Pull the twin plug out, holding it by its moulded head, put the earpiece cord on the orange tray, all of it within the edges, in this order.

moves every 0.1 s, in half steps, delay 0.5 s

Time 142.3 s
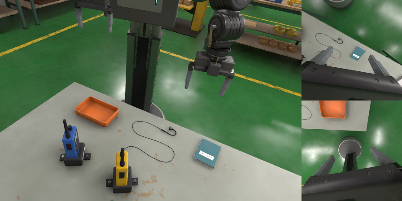C540 R454579454500600500401500517110e394495458 L558597391500600500599500483110e601507431

hold
B500500495
B500500483
R498500501 B500500465
L494498500 B500500449
B500500436
R494500502 L492498500 B500500429
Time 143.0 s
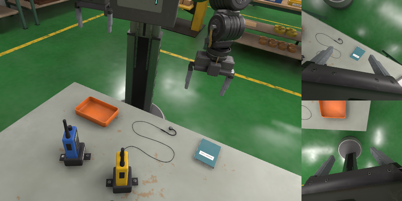C540 R454579454500600500401500517110e394495458 L558597391500600500599500483110e601507431

B500500427
B500500431
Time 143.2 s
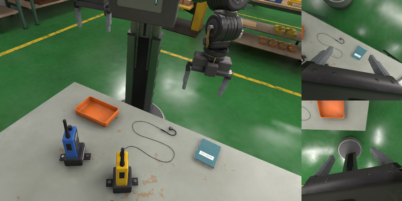C540 R452579455500600500402500520110e393495460 L555597390500600500598500481110e599507429

B500500440
B500500452
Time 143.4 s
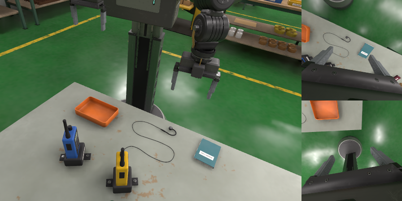C540 R445579459500600500404500527110e388495468 L542597386500600500596500473110e592507423

L504500499 B500500469
R504500499 B500500486
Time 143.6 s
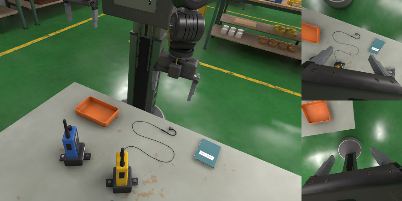C540 R437579465500600500407500537110e381495479 L525597382500600500593500463110e579507414

L508500500
hold
